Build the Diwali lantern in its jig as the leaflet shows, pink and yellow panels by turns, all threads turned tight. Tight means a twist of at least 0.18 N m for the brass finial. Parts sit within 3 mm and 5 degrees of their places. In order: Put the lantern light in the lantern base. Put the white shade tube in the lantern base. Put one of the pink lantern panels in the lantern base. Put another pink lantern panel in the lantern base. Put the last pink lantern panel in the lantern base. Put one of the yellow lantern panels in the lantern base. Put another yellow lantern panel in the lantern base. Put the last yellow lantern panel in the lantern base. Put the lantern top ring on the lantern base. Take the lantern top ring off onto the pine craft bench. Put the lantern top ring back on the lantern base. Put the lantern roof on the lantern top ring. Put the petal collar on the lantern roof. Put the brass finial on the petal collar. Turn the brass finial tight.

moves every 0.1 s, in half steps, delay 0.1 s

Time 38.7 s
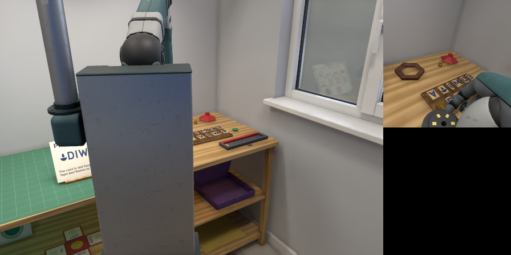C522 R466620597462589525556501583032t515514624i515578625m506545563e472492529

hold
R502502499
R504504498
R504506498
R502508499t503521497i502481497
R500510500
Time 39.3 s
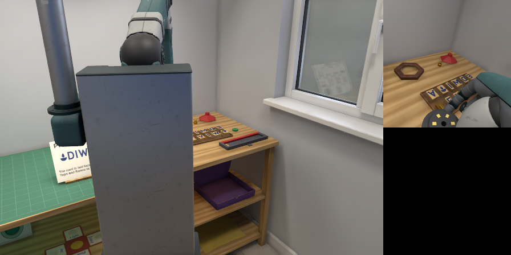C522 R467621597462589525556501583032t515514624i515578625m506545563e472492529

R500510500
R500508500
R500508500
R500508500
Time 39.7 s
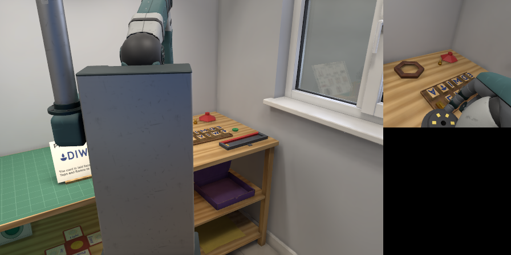C522 R467623597462589525556501583032t516514625i515579625m506545563e472494530

R500510500
hold
Rt500520496
hold
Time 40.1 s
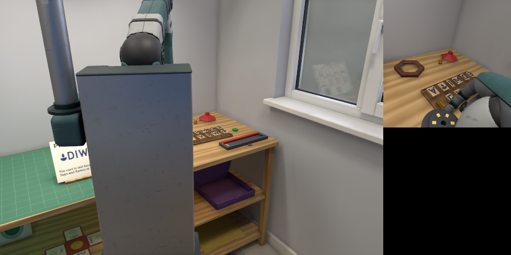C522 R467625597462589525556501583032t517514625i515579625m506545563e472495530

hold
R502522499
R502548499
R500572500
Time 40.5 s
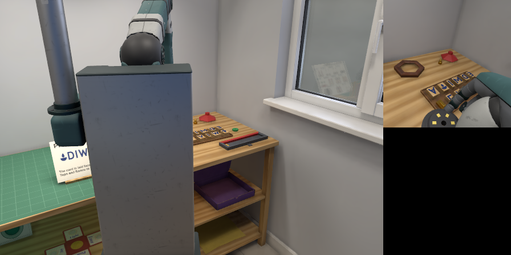C522 R467627597462589525556501583032t516514624i515579625m506545563e472499532

R500582500
R500588500499500498500
R502590499
R502590499
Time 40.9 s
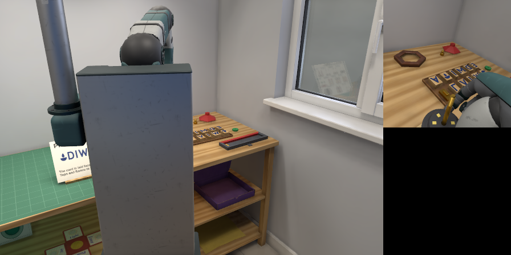C522 R467642597462589525556501583032t516515624i515579625m506545563e472511535

R502590499
R502588499
R502584499
R502572499
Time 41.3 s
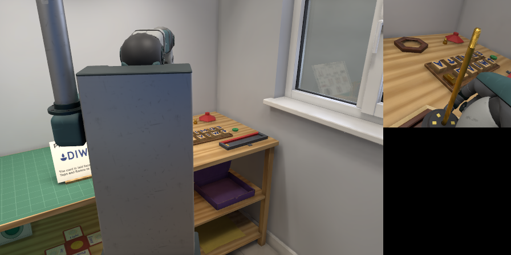C522 R467661597462589524556501583032t516515624i515579625m506545563e472529537

R502552499
R502528499
R502510499500500500500
hold
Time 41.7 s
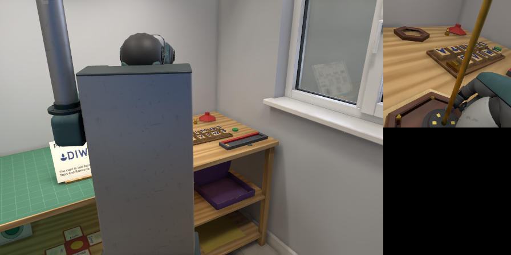C522 R467672597462589524556501583032t516515624i515579625m506545563e472541536

hold
hold
R503504501
R503508501502500499500
R500512500
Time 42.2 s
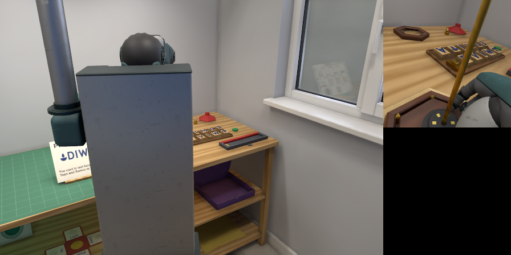C522 R467673597462589524556501583032t516514624i515579625m506545563e472541536

R500508500
R500500500
hold
hold
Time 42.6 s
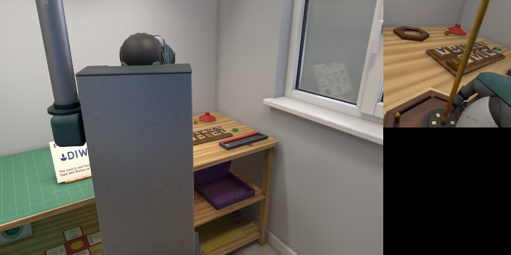C522 R467673597462589525556500583032t516514624i515578625m506545563e472543536

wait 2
R500500500
Rt501514498i501486498
Rt500504500i500496500
Rt500499500i500501500
Rt500497500i500504500
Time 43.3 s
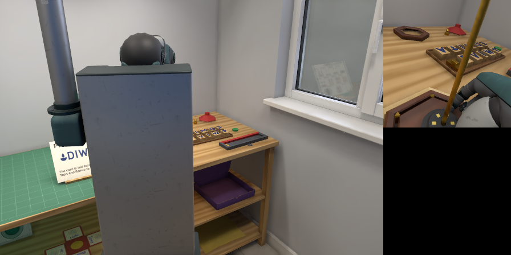C522 R467673597462589525556500583034t516513624i515579626m506545563e472543536

Rt500495500i500505500m500500501
Rt500489500i500512500m500499505
Rt500491500i500512500m500498507
Rt499495500i500511499m500499507
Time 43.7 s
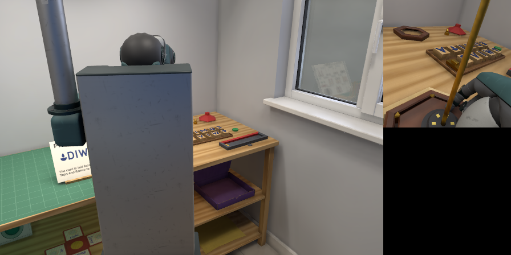C522 R467673597462589525556500583046t516505625i515588626m506544566e472542536

Ri500501500m500500506
Rt500501500i500498500m500501504
Rt500501500i500496500
hold
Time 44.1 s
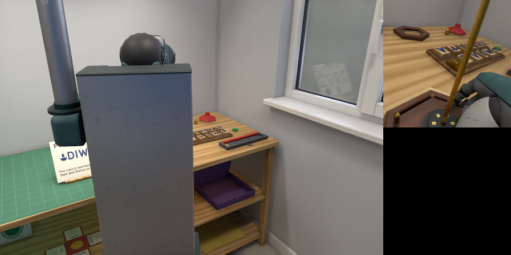C522 R467673597462589525556501583049t515503624i515591625m506544573e472543536

R500494500m500500501
R500474500
R500448500
R500422500
R500404500
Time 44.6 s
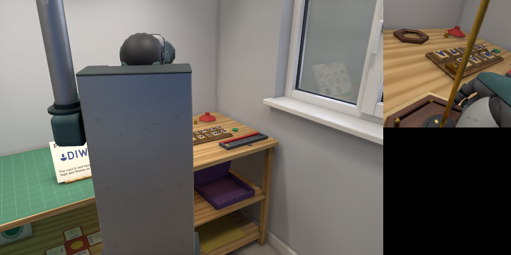C522 R467668597462589525556500583049t515503624i515590625m506544574e472537537

R498394501
R497390499
R497390499
R492392497
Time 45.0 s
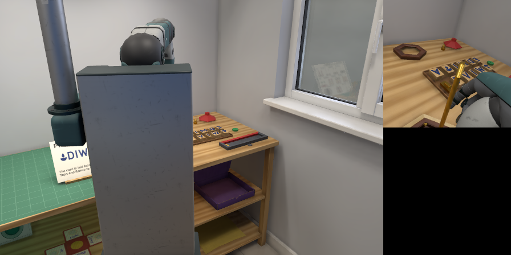C522 R467645597462589525556500583049t515503624i515590625m506544574e472511535

R475400486498496501500
R453416472498492501500
R431452456500486500500
R416486443500482500500
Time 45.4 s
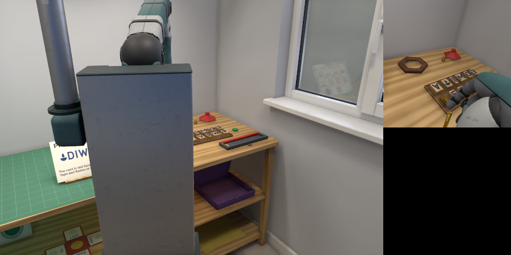C522 R461626593461589524553501585049t515503624i515590625m506544574e468495530

R410512435500480500500
R412520430501482502500
R416522425499482503500
R419522422498480501500
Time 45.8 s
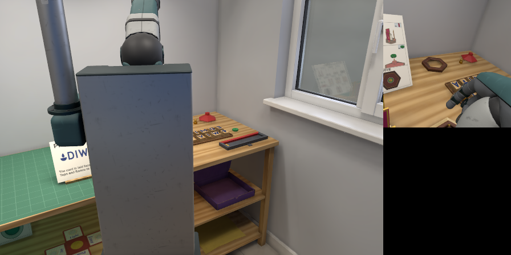C522 R446627581459589519543500590049t515503624i515590625m506544574e460495530

R424522419500480500500
R429522415501480502500
R431524411501480502500
R438524410501480502500
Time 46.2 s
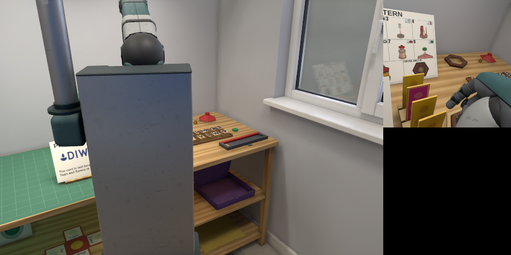C522 R431631565456589513530500595049t515503624i515590625m506544574e449498529

R443526408499480503500
R450532409499480503500
R462552423498482501500
R472566444500488500500
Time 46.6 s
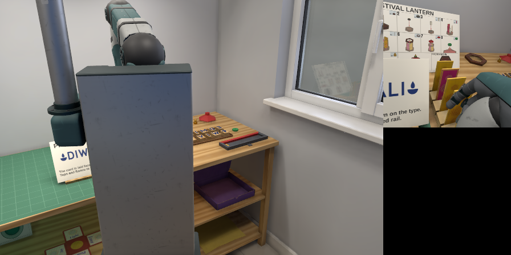C522 R420637547454588507516500599049t515503624i515590625m506544574e437505528

R485566470
R494552487501498502500
R498528496
R499510498500500500500
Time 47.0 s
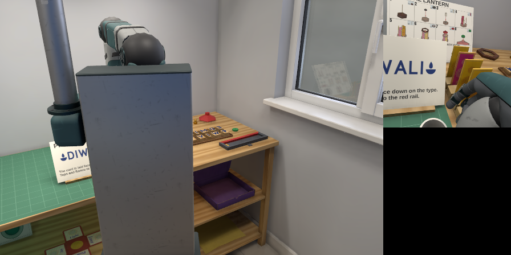C522 R416649539453588505511500599049t515503624i515590625m506544574e431519528

hold
hold
R495516513i500498500
R491532522t500506500i500493500m500500499
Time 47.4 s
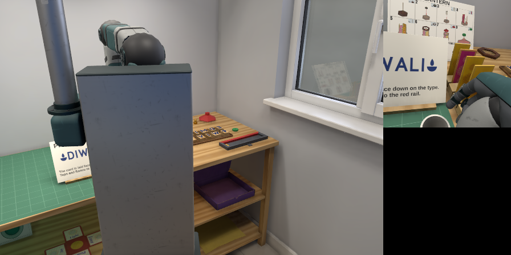C522 R415652540453588505510500599049t515503624i515590625m506544574e431521528

R489542523t500503500i500497500m500500501
R493540517t500507500i500492500m500500499
R498538510t500499500i500502500m500500501
R502534504t500499500
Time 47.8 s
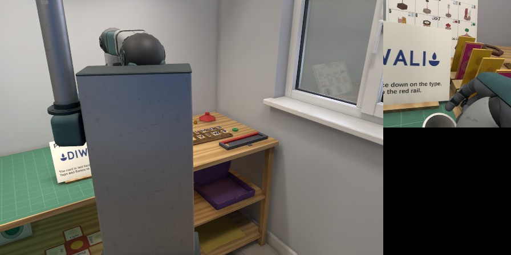C522 R414659543453588505510500599040t515508624i515583625m506544574e430527528

R503522501
hold
hold
hold
hold
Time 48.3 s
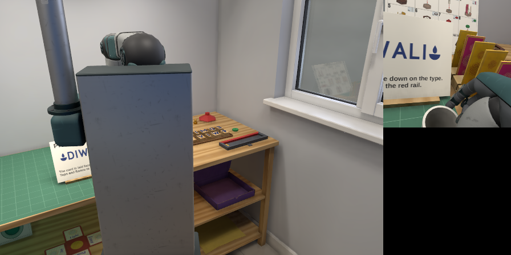C522 R414663544453588505511500599044t515506624i515587625m506544575e431532528

R500500500t500504500i500494500
hold
Rt500504500i500494500
Rt500504500i500495500
Ri500495500
Rt500503500i500495500
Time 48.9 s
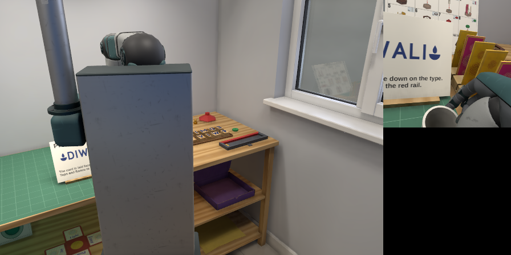C522 R414663544453588505511500599035t515511624i515579625m506544575e431531528

Rt500503500i500495500
Rt500504500i500495500
Rt500502500i500498500m500500499
Rt501508499i501493499m500500497
Rt501514498i501487497
Rt501516498i501485497m500500497
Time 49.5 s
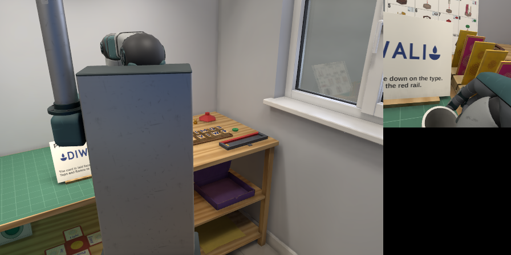C522 R414663544453588505511500599031t515514624i515576625m506544574e431531528

Rt501517498i501484497m500500497
Ri502484497m500500497
Rm500500497
Rm500500497
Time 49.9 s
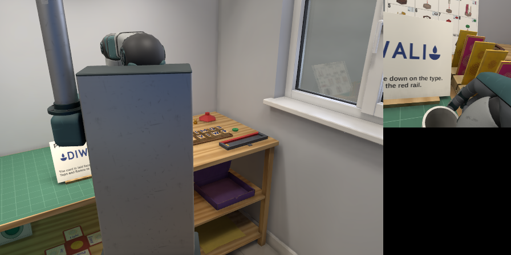C522 R414663544453588505511500599029t515515624i515574625m506544569e431532528

hold
R500496500m500500497
R500474500
R500448500m500500497
R500418500
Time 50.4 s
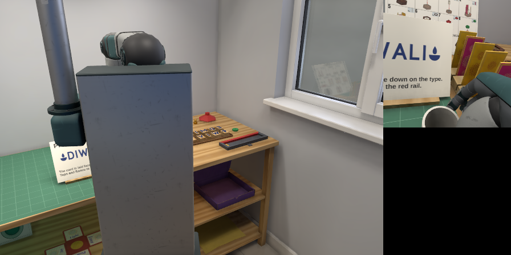C522 R414660544453588505511500599029t515515625i515574625m506544565e431526529

R503400501
R507388505500502500500m500501499
R517390512500506500500
R535398525500512500500
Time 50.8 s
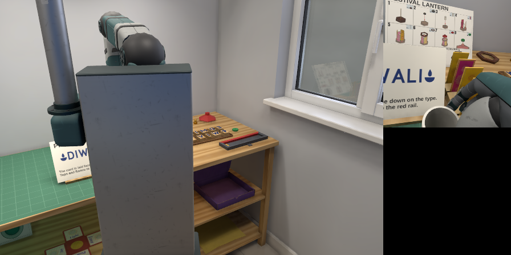C522 R415639544453588506512500599029t515515625i515574625m506544563e434504526

R554410536500516500500
R571426545499522498500
R584436548500524500500
R591442544500526500500
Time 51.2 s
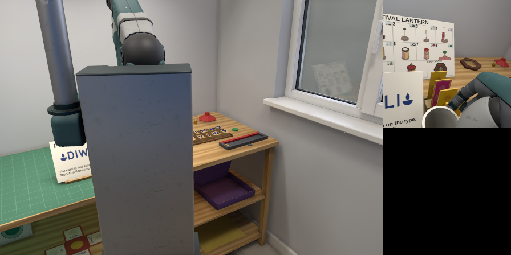C522 R427622552455588511524500597030t515515625i515574625m506545563e447487523

R595444542500526500500
R596446537500526500500
R599446533500526500500
R598446527500526500500
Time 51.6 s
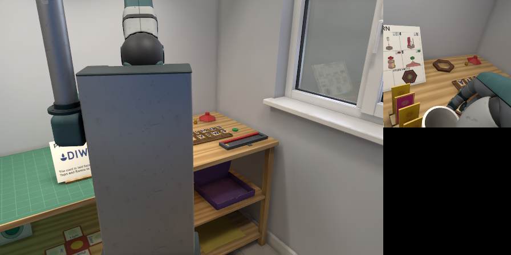C522 R443611559457588519540500592030t515515625i515574625m506545563e458478520

R594450523500524500500
R580460516499520498500
R559470511499514498500
R534484505
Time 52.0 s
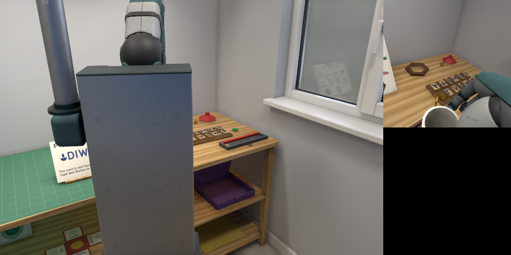C522 R463601564461588525555501583030t515515625i515574625m506545563e470468512

hold
hold
R502500499
hold
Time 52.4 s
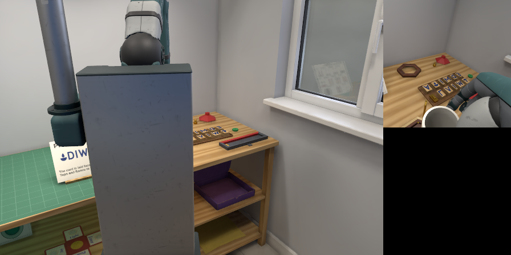C522 R466600564462589526557500582030t515515625i515574625m506545563e471467511

hold
R501502524
R502504553
R502506581501502502500
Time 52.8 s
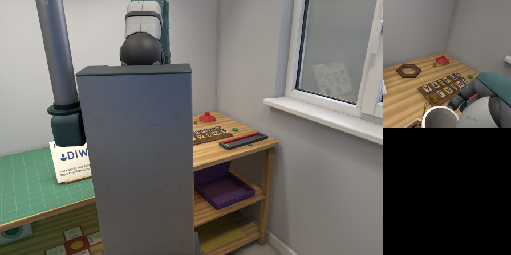C522 R466600567462589526557500582030t515515625i515574625m506545563e471468512

R504506598
R505506609
R506512606
R506540580
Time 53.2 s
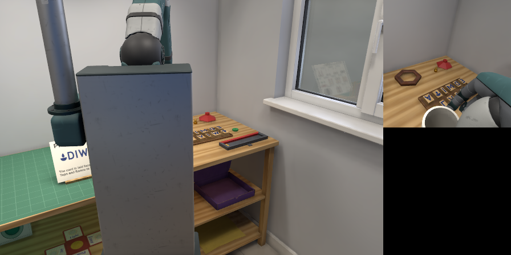C522 R467602590461588527558501582030t515515625i515574625m506545563e472475518

R506572548501502502500
R504598522
R504610507
R504614498502500499500
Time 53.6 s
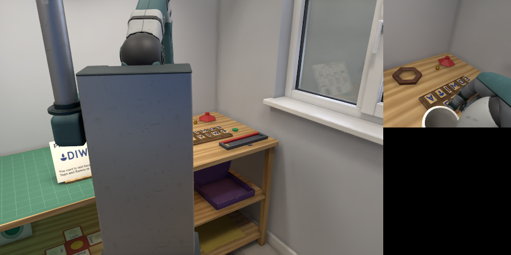C522 R467617597461588527558501581030t515515625i515574625m506545563e472486526

R503614496
R503610496
R501604497
R502582499
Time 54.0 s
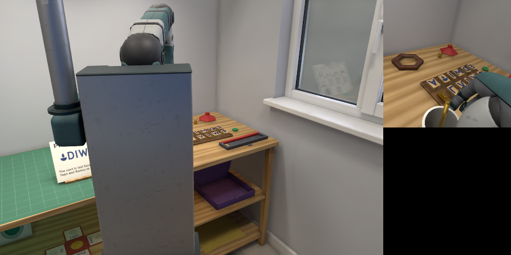C522 R467640597461588527558501581030t515515625i515574625m506545563e473507534

R504560498
R504532498
hold
hold
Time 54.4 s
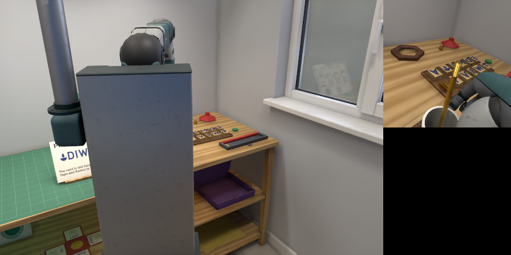C522 R468650597461588527558501581030t515515625i515574625m506545563e473520537

hold
R500500500
R497502499499498498500
R497504499
R497506499
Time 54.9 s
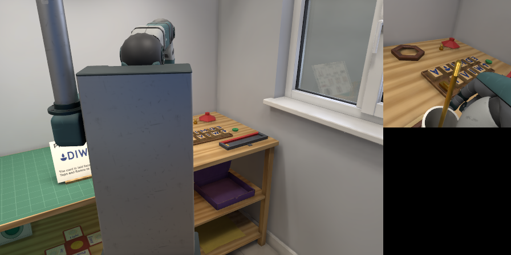C522 R467651596461588527558500582030t515515625i515574625m506545563e473520537

R500508500
R500510500
R502510499
R500508500
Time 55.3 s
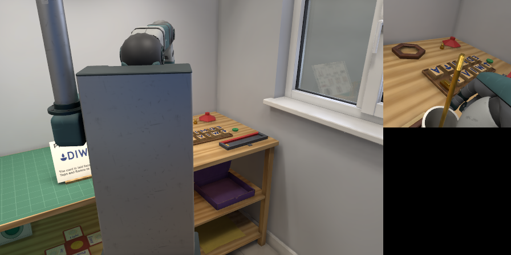C522 R467652596461588527557500582030t515515625i515574625m506545563e473521537

R500508500
R500510500
hold
hold
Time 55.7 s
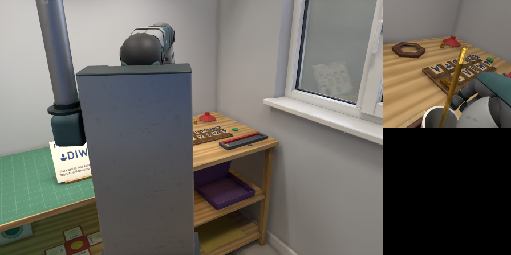C522 R467654597461588527557500582030t515515625i515574625m506545563e473523537

R500500500t500517497
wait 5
Rt500509499i501491499
Rt500501500i500499500
Rt500498500i500502500
Rt500496500i500504500
Rt500492500i500510500m500499502
